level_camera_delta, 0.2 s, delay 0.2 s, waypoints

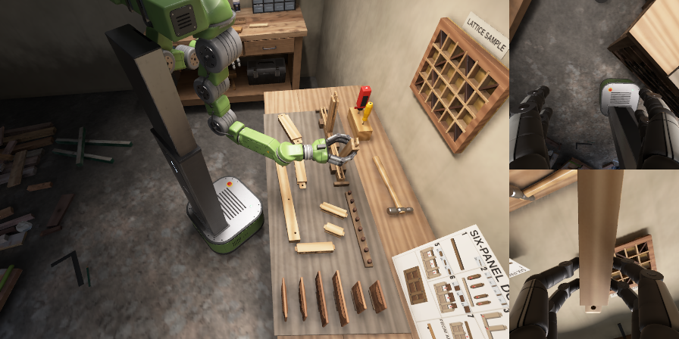R 313 744 668, 100 -2 3, -3 -33 94, 35, tips 18 -24 145, 18 27 145, -18 24 145, -18 -27 146. L -209 758 1413, 0 100 0, 64 0 -77, 126, tips 18 74 147, 18 -74 147, -18 -74 147, -18 74 147. Base. Camera 989, -6 78 62, 100 8 0

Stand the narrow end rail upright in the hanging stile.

R500501512470500500485t500524490i500464484m500466484r500538482 L501500500500500500500 B500500500
